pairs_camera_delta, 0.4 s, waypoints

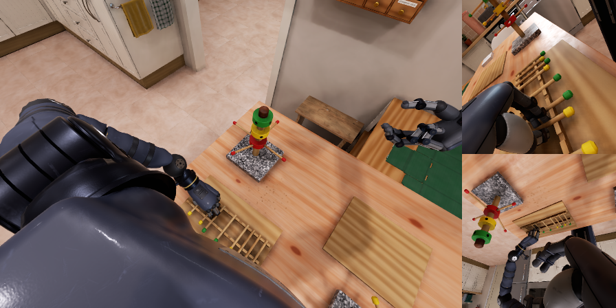R 358 -77 427, -96 -27 8, -15 74 66, 42, tips 15 18 125, 24 76 126, 7 75 125, -9 40 66, -21 39 59. L -77 209 728, 15 60 78, -76 -43 49, 3, tips 15 -37 124, 25 -55 126, 6 -56 125, -10 -40 63, -21 -39 57. Base. Head 38 59. Camera 762, 0 -51 -86

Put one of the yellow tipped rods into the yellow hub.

R: position x=+0 y=+0 z=+0 thumb thumb_x=+0 thumb_y=-1 thumb_z=-1 index index_x=+0 index_y=+1 index_z=+0 ring ring_x=+0 ring_y=+0 ring_z=+0 little little_x=+0 little_y=+0 little_z=+0 | L: position x=+0 y=-15 z=-26 grip=-3 thumb thumb_x=+1 thumb_y=-11 thumb_z=-3 index index_x=-2 index_y=+7 index_z=-3 middle middle_x=+0 middle_y=+6 middle_z=-3 ring ring_x=+0 ring_y=+0 ring_z=-5 little little_x=+0 little_y=-2 little_z=-5 | base forward=+0 left=+0 turn_left=+0.0
